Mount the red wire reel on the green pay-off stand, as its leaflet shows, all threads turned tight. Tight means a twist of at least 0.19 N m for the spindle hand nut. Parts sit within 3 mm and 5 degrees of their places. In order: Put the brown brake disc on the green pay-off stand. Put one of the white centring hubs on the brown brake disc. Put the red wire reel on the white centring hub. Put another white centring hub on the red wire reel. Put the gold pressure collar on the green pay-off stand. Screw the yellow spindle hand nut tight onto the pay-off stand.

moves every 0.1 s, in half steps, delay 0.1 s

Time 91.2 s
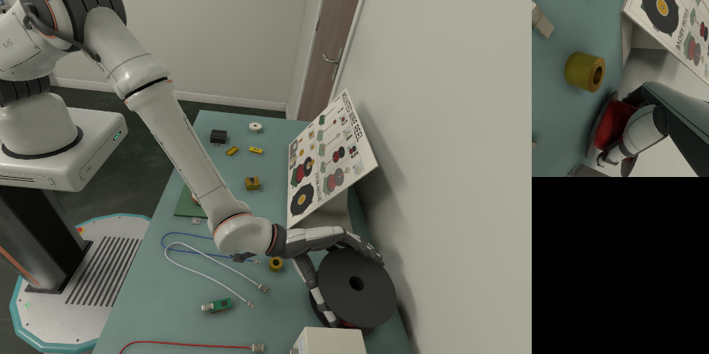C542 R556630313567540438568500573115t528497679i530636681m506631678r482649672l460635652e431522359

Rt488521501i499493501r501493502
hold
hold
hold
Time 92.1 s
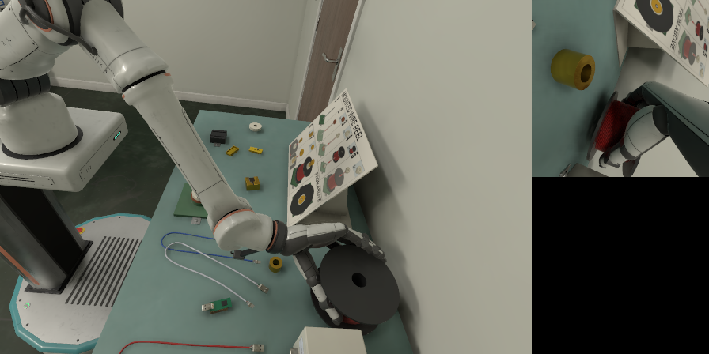C542 R556628314567540438568499573115t523496678i530634681m507631678r484651672l460635652e431520359

R492478507
R485464510500498500500
R468450518500494500500
R450446525498488501500
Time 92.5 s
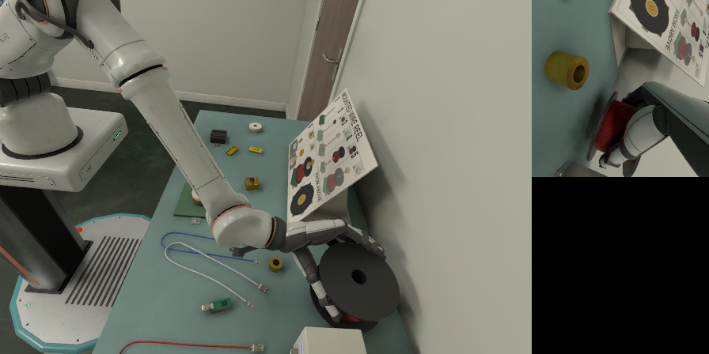C542 R555625315568540438567499574115t523496678i530634681m507631678r484651672l460635652e429518360

R434438534500480500500
R422436539500472500500
R415440543501468502500
R414442544501466502500
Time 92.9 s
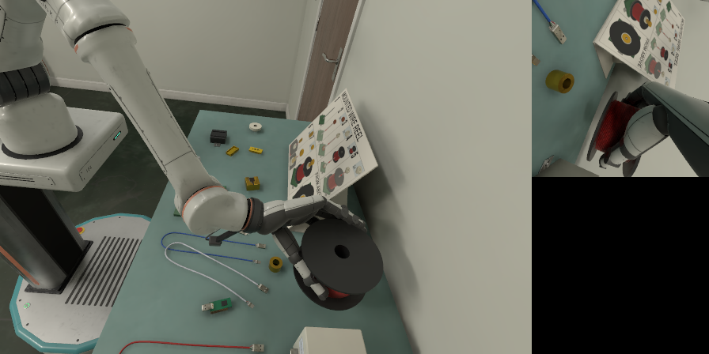C542 R543613322576540449556500583115t523496678i530634681m507631678r484651672l460635652e419505361

R415444546501464502500
R413448547500464503500
R413452547500466503500
R413452550501466502500
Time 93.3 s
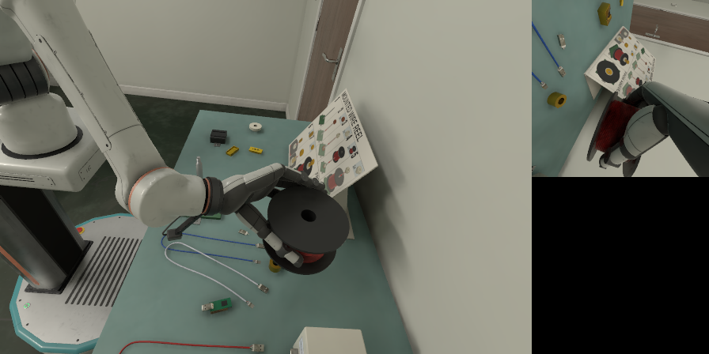C542 R525602333587540471532500595115t523496678i530634681m507631678r484651672l460635652e405494362

R413452553501464502500
R414456554501464502500
R414458554501464502500
R416460556501464502500
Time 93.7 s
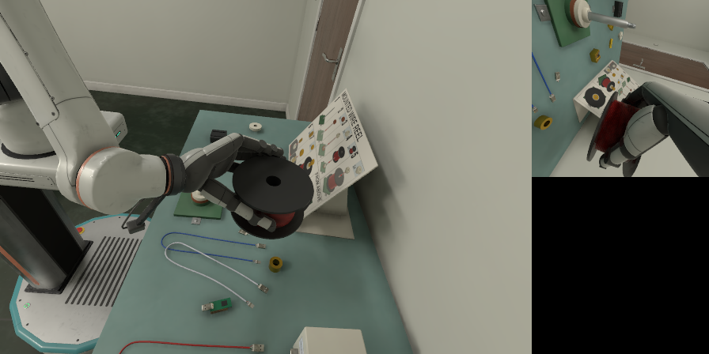C542 R506593346591540494506501600115t523496678i530634681m507631678r484651672l460635652e395487365

R417462557501466502500
R416466558501464502500
R417468560501464502500
R421474562501464502500
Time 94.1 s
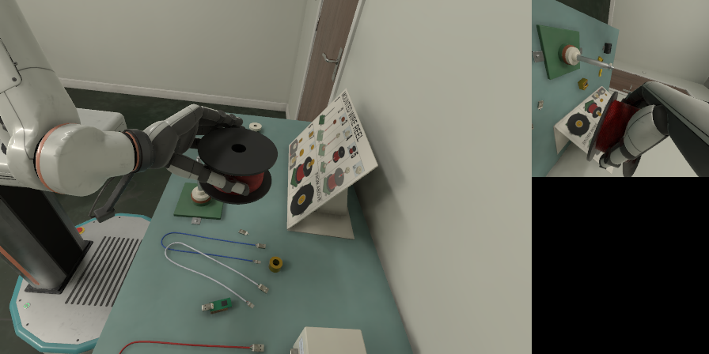C542 R488585360590541518480501598115t523496678i530634681m507631678r484651672l460635652e387483369

R419482566501464502500
R424490562501468502500
R435504557501476502500
R450518546503484500500
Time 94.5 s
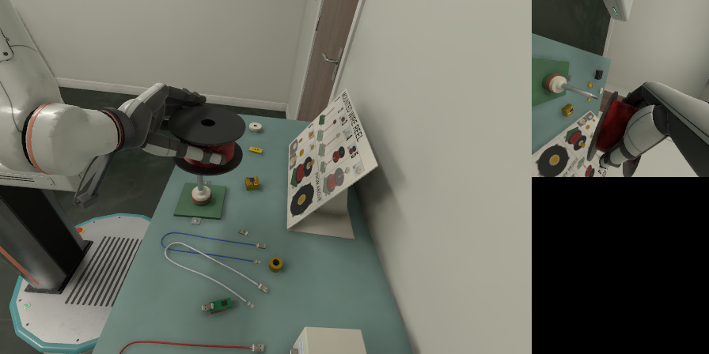C542 R471582374582541539457501590115t523496678i530634681m507631678r484651672l460635652e382480374

R468526531503490500500t491521502i500496501m499491500r499492502
R485524513
R493516504
R496502501
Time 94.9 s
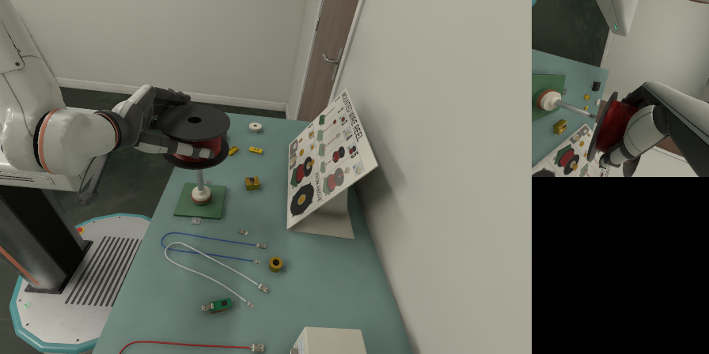C542 R463587381579540545450501587116t523496678i531636681m507631678r483651672l460635652e382480374

hold
hold
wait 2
R497496500
R497498500
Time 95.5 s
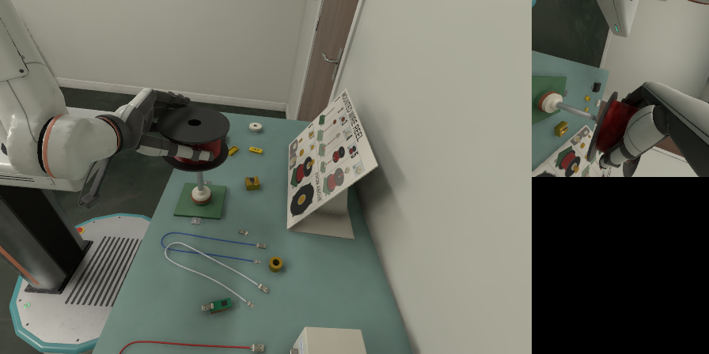C542 R463588381579541546450500587116t523496678i531636681m507631679r483651672l460635652e383481374

hold
hold
hold
R498506501
R501518504502500499500
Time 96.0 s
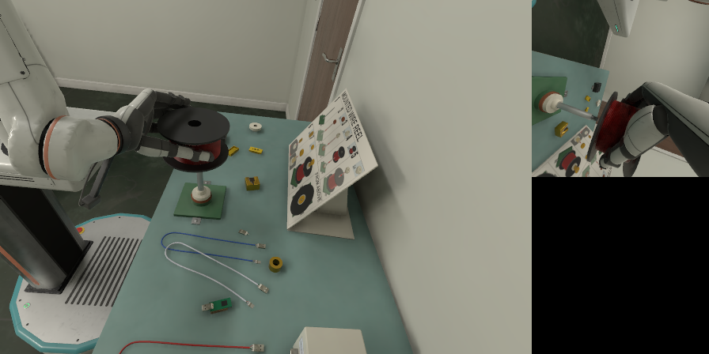C542 R463589381579541546450500587116t523496678i531636681m507631679r483651672l460635652e383481373

R501526504502500496500
R498528501
R496534498
R496542498
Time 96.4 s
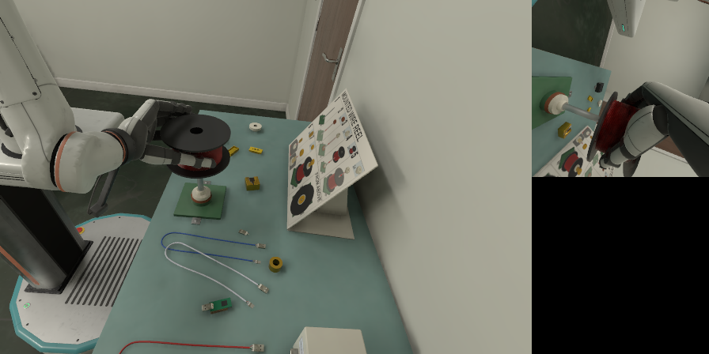C542 R464595382580539546450500586116t523496678i531636681m506631679r483650672l460635652e387483369

R497554500t492521502i498493501r500492502
R497566500
R496572501
R496564501i500497501m500491499r501491502
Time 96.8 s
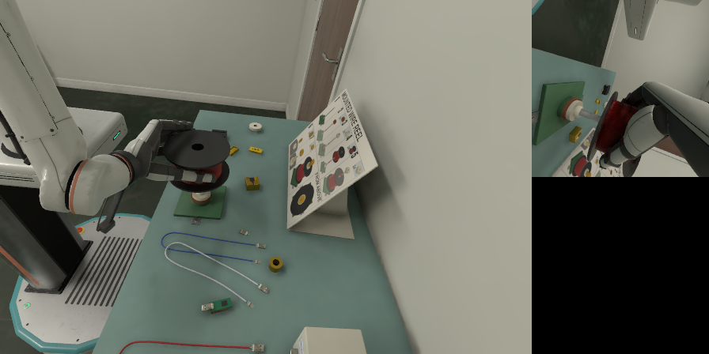C542 R464608382580538546450500586115t523496678i530634681m506631679r483650672l460635652e395489361

R494548500498500501500
R496532498t499524503i499494501m499492499r499495501
R496522498
R496516501
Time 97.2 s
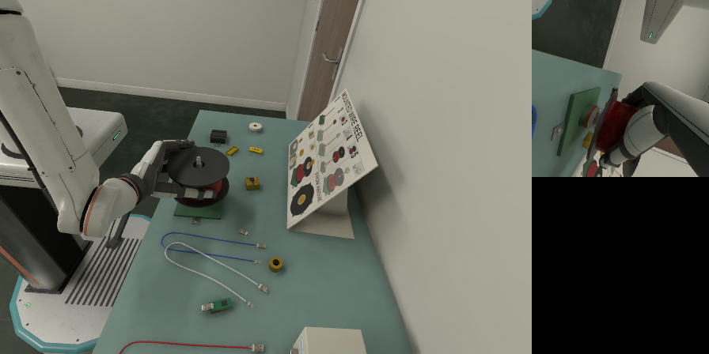C542 R464620382580538547449500586116t524496678i530635681m507631678r483650672l460635652e402496354

R496512501t494523502
R498516501
R501514502t500522502r501492502
Rt495522502i500493501r501493502
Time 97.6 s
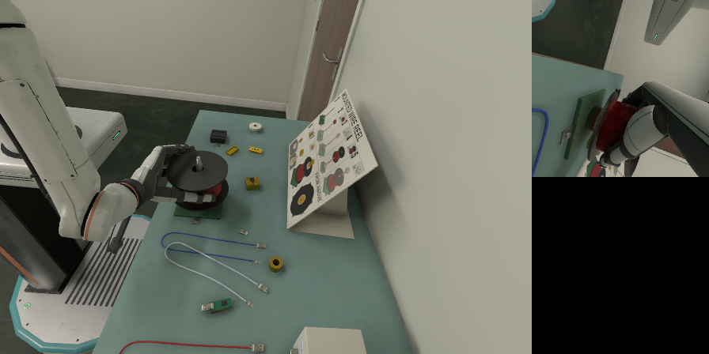C542 R464624382580539546450501586114t525498679i529635681m505632678r482651672l460635652e404499352

hold
hold
R497500503t496516502i500496501m500493500r501495501
Rt499505501i500499500m500498500r500498501
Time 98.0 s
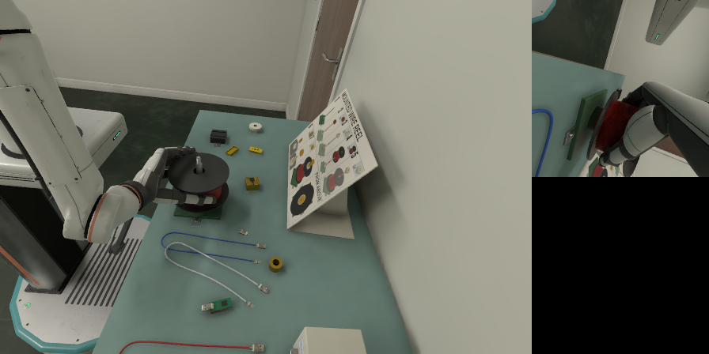C542 R464625382580539546450501586113t524498679i530634681m506632678r482651672l460635652e404499352

Rt501500500i500501500m500501500r500501500
R497498500t501500500l500501499
Rt501500500i500501500m500502500l500502499
Rt500499500i500502500m500503500l500504498
Rt500495499i500504499m500507500r500499500l499509496
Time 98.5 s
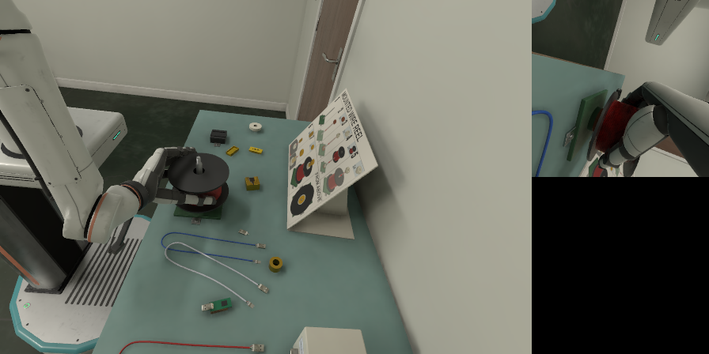C542 R464625382580539546450500586119t524495678i530636680m506633678r482653672l461633653e405499352

Rt499492498i500508498m500514500r500498501l499513494
Rt498492498i500510497m500512500r500497501l500509495
Ri500511496l500506497
Ri500505498r500497501
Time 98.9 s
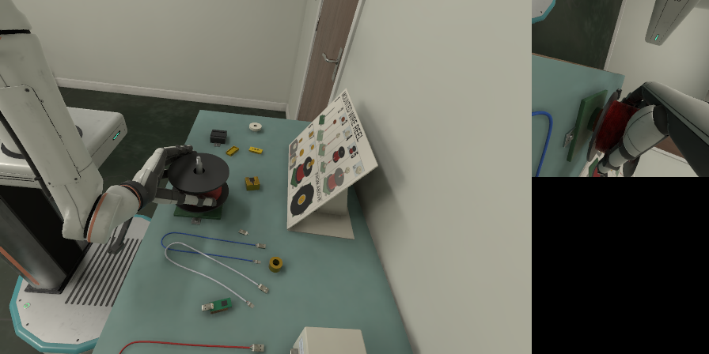C542 R464625382580539546450500586136t523487676i530644678m506647678r482652672l461643648e404499352

Rm500501500r500497501
Rt499500500r500496501
hold
hold
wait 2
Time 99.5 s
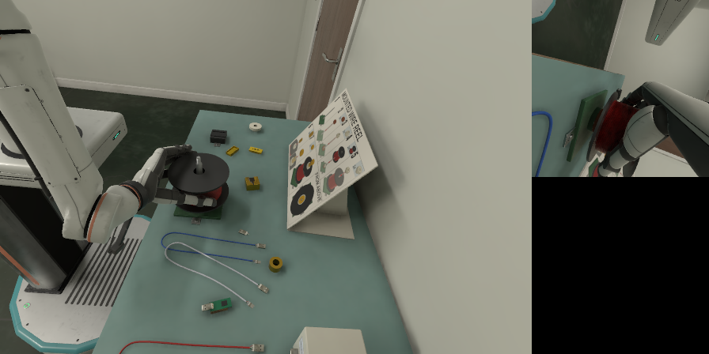C542 R464625382580539546450500586136t521484675i530644678m506649678r482650672l460646647e404499352

hold
Rr500496501
R493496498
R483492496
R472486490r500497501
R463480482
R449472473r500499501
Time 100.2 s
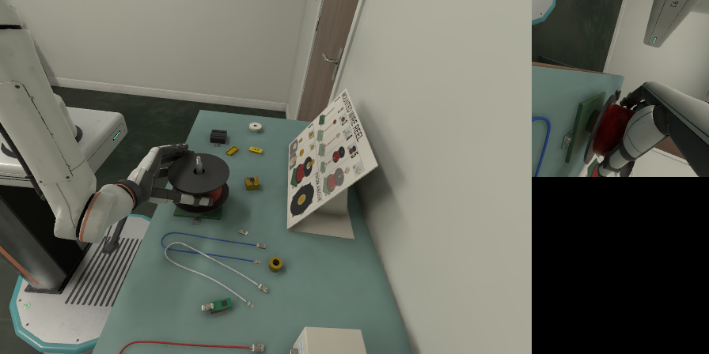C542 R461624381580539546450501587136t521484675i530643678m506649678r482648673l460646647e402498352

R441466467
R440460468r500502499
R444458470
R459464478r500502499
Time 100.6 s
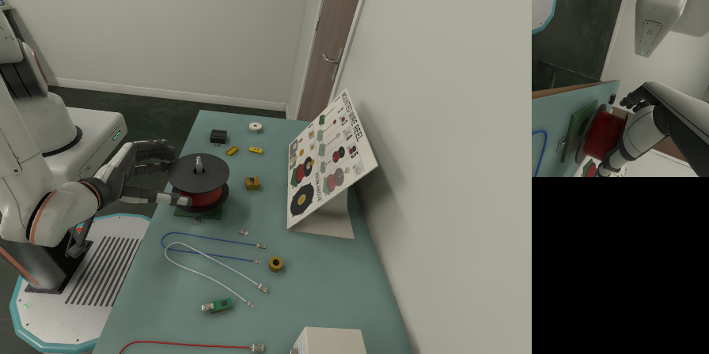C542 R449616374580539546450500587136t521484675i530643678m506649678r482648674l460646647e392492352

R473472484
R488486495r500501500
R497496500
hold
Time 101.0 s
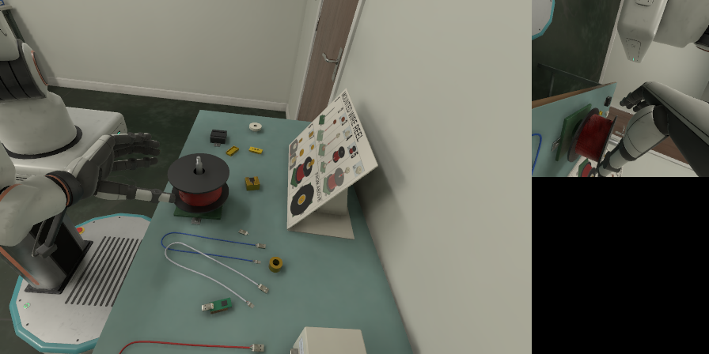C542 R442611370580539546450500587136t521484675i530643678m506649678r482650673l460646647e386489354

hold
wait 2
Rm500499500
Ri498505498m500476498r500488502l500499500
Ri495505498m501437480r500447494l502472509
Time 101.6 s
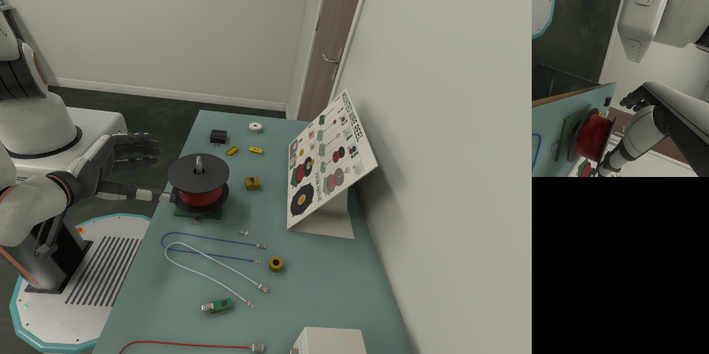C542 R442611370580539546450500586136t521484675i529643678m506647678r482649673l460645647e386489354

Ri493505498m502423447r503413457l508429496
Rm502449438r504430429l510416456
Rm502480459r503470435l505450434
Rr501496468
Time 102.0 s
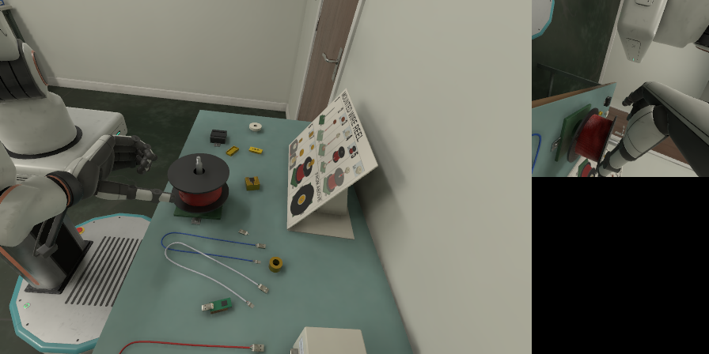C542 R442611370580539546450500586100t521484675i522648676m508564618r486557614l469557621e386489354

Rm501498492r500500491l501501482
Rr500500497l501500493
R498488501t500505501i499495501m500500496l501500495
R498468501499498498500t500511502i499490502
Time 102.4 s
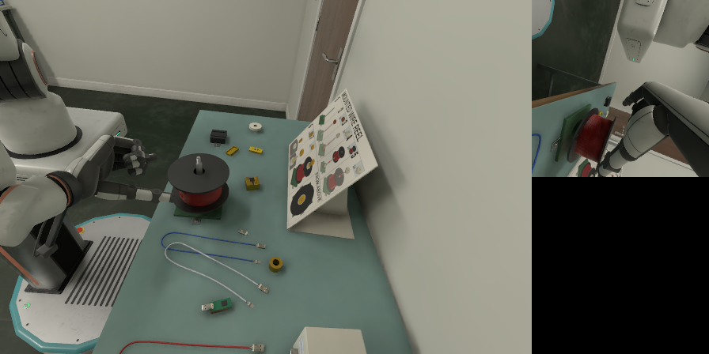C542 R442610370580539546450500586099t521485675i522648676m509561606r486557595l470555587e386489354

R500446500495494491500t500513501i500488501
R500428500490490482500t500512500i500487500
R500426503487486477500t500510500i500489500
R502436506485482474500t500511500i500488500
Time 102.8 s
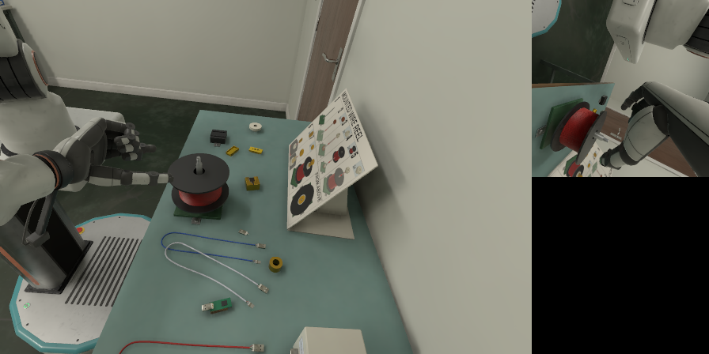C542 R442597370580535548446510583074t522501677i521631678m509562606r486557594l470555585e381484362

R506446510483480472500t500511500i500488500
R509454513484480469500t500510500i500490500
R512458516485482471500t500508500i500495500
R514462519485482471500t500502500i500498500
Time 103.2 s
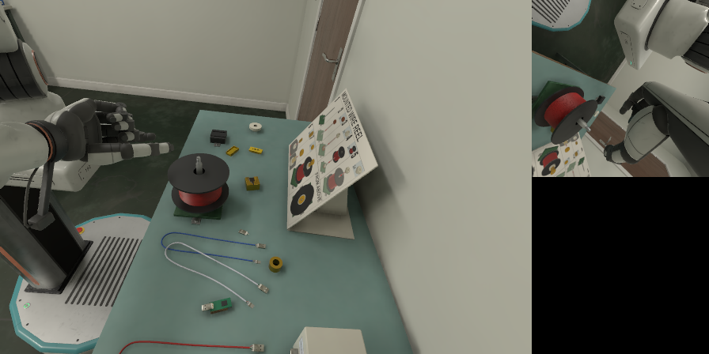C542 R443586373579525556439532573054t522514677i521617678m509562606r486557594l470555585e375479373

R516466524485480471500t500502500i500499500
R518470527486480469500i500496500m500500499r500501499l500500499
R521472530486480469500t500501500i500499500r500501500
R521476532486480472500t500503500i500497500
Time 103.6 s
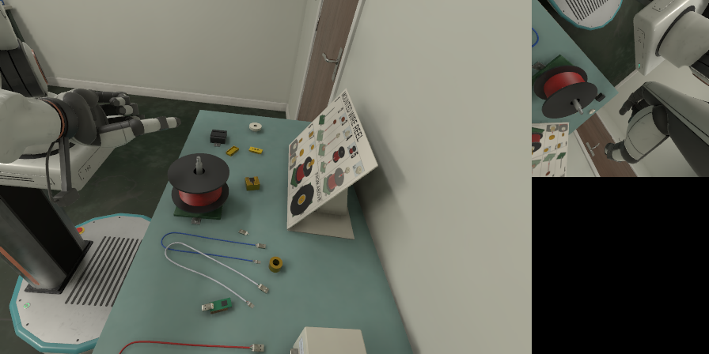C542 R447578379575515565439553558049t522517677i522614678m509562605r486557593l470555585e372477380

R522480534486480472500t500501500i500502500
R523484533486480472500
R526488536488480471500i500502500
R525492537488480471500
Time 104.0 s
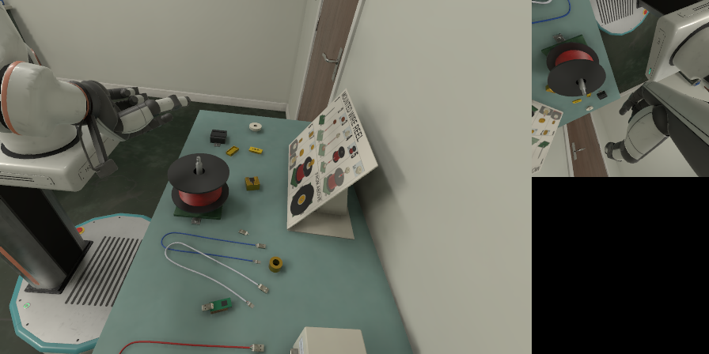C542 R452574387566507575444572542049t522518677i521615678m509562605r486557594l469555584e371476385

R525494537488480471500m500500501
R526494536487480474500
R526498536487480474500
R527500537488480471500
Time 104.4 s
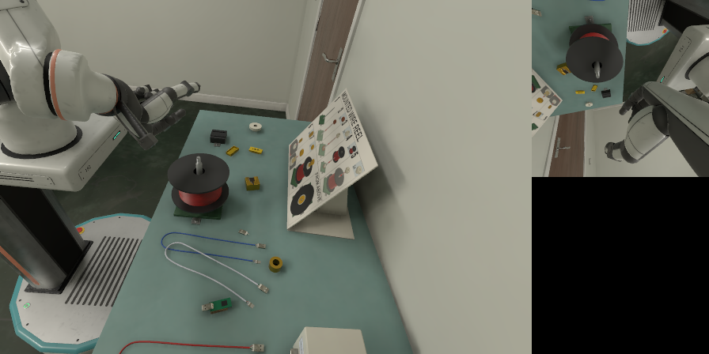C542 R457572396553501585456586527049t522518677i522615678m509562606r486557594l469555584e371476387

R526502538488480471500
R526504538487480474500
R527504537489480472500
R527506537489480472500
